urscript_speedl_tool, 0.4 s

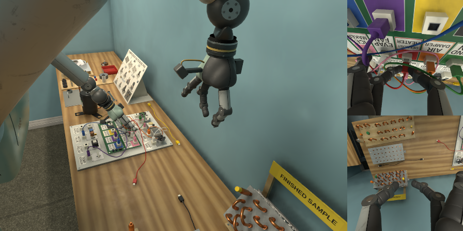R 102 284 465, 0 100 0, -38 0 93, 27, tips 0 -23 145, 23 103 129, 0 21 147, -23 103 129. L -219 742 1072, 56 82 12, -37 11 92, 9, tips 0 15 143, 23 -78 145, 0 -12 146, -23 -84 143. Base. Camera 807, 3 53 85, 100 -5 0

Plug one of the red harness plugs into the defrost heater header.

speedl(in_tool([0.001, -0.001, 0.000, 0.00, 0.00, 0.00]), a=5) # right
rq_move(201) # right
set_thumb([0.000, 0.000, 0.000]) # right
set_index([0.000, 0.000, 0.000]) # right
set_middle([0.000, 0.000, 0.000]) # right
set_ring([0.000, 0.000, 0.000]) # right
speedl(in_tool([0.018, 0.005, 0.015, 0.09, -0.21, -0.04]), a=5) # left
rq_move(255) # left
set_thumb([0.000, -0.039, -0.034]) # left
set_index([0.000, 0.000, 0.000]) # left
set_middle([0.000, 0.047, -0.063]) # left
set_ring([0.000, 0.000, 0.000]) # left
set_base([0.000, 0.000, 0.000])
